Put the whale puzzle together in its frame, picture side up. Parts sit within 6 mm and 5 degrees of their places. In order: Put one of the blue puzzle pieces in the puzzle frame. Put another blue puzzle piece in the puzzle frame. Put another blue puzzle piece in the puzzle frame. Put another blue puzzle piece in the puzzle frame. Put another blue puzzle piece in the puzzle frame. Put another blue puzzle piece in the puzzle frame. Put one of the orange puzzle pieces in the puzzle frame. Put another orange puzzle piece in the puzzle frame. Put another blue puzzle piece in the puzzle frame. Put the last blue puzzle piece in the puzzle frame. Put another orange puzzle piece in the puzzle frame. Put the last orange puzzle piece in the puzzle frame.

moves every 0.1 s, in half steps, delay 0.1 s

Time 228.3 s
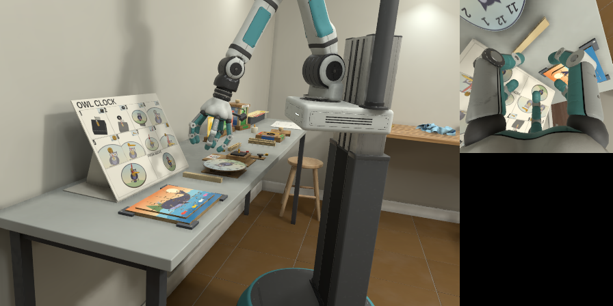C514 R487565549474596489455478413074t500455647i543486647m526536647r473537647l457486647e555419577

R516488526502504499500
hold
R502498505500502500500
hold
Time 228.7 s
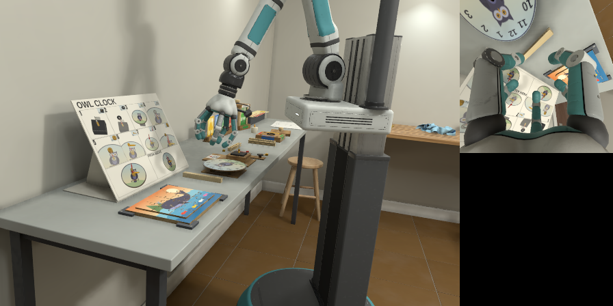C514 R489563553474596490453479414074t500455647i543486647m526536647r473537647l457486647e557418579

hold
hold
hold
hold
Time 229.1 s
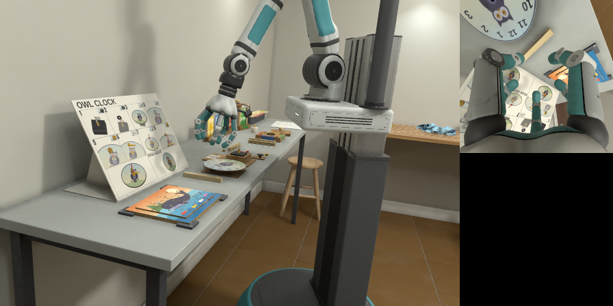C514 R489563553474596490453479415074t500455647i543486647m526536647r473537647l457486647e557418579

hold
hold
hold
hold
